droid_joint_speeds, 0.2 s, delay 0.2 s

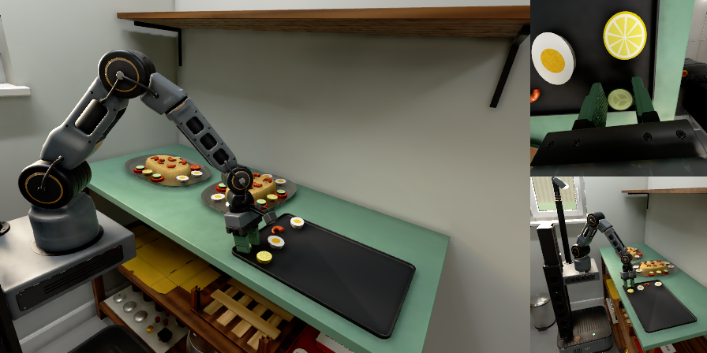R joints 49 30 111 -19 29 -126, 344 -372 22, 1 -26 -97, -100 -6 0, 36. Torso joints 471. Base. Camera -201 -759 495, 78 50 -38, 57 -82 8

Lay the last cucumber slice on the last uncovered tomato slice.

[-0.01, -0.11, 0.00, 0.05, 0.10, -0.05, 0.65, 0.000, 0.000, 0.000, 0.00]
